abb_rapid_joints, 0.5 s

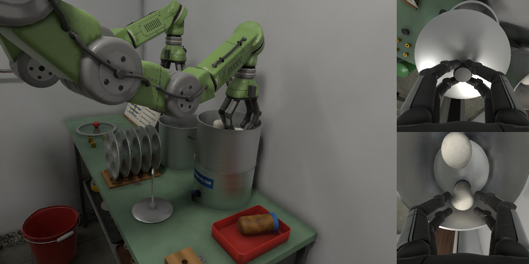R joints -16 47 10 61 106 164 129, 632 -41 1050, 0 0 -100, 99 -13 0, 43, tips 18 -29 147, 18 30 147, -18 30 147, -18 -30 147. L joints 10 18 80 18 113 156 -137, 578 290 1112, 0 0 -100, 50 -87 0, 6, tips 19 10 145, 18 -12 145, -18 -13 145, -18 13 145. Torso joints 781. Base. Camera 96 -605 1319, 53 77 -36, 83 -55 6
T_ROB_R: MoveAbsJ [-15.9,47.2,10.2,60.6,105.9,163.7,129.2], vmax, fine, tool0;
T_ROB_R: g_MoveTo 43.5;
T_ROB_R: Set_thumb [18.3,-29.5,146.8];
T_ROB_R: Set_index [18.4,30.0,146.8];
T_ROB_R: Set_middle [-18.4,29.8,146.7];
T_ROB_R: Set_ring [-18.4,-30.0,146.8];
T_ROB_L: MoveAbsJ [10.5,17.6,80.5,17.7,113.2,155.8,-137.2], vmax, fine, tool0;
T_ROB_L: g_MoveTo 5.8;
T_ROB_L: Set_thumb [19.0,10.1,145.0];
T_ROB_L: Set_index [18.4,-11.6,144.6];
T_ROB_L: Set_middle [-18.4,-12.6,144.8];
T_ROB_L: Set_ring [-18.4,12.6,144.8];
Set_torso [780.7];
Set_base [0.0,0.0,0.0];

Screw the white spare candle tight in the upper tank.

T_ROB_R: MoveAbsJ [-16.0,41.7,23.1,51.3,112.4,156.4,70.7], vmax, fine, tool0;
T_ROB_R: Set_thumb [18.3,-30.0,147.5];
T_ROB_R: Set_index [18.4,29.7,146.7];
T_ROB_R: Set_middle [-18.4,29.2,146.5];
T_ROB_R: Set_ring [-18.4,-29.9,146.7];
T_ROB_L: MoveAbsJ [10.5,17.6,80.6,17.6,113.2,155.9,-137.3], vmax, fine, tool0;
T_ROB_L: g_MoveTo 0.0;
T_ROB_L: Set_thumb [14.8,-13.9,130.6];
T_ROB_L: Set_index [29.4,23.4,121.6];
T_ROB_L: Set_middle [-8.4,25.4,117.8];
T_ROB_L: Set_ring [-7.4,-24.4,119.8];
